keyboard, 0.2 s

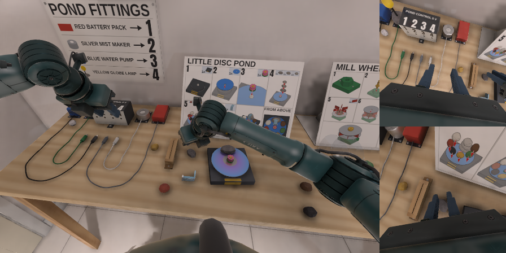R 7 417 401, -21 87 45, 91 0 42, 20. L -243 287 391, 6 87 49, 99 0 -11, 40. Base. Camera 467, 0 66 75, 100 0 0

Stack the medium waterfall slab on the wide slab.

R> a1 r4 s10 q6 z22
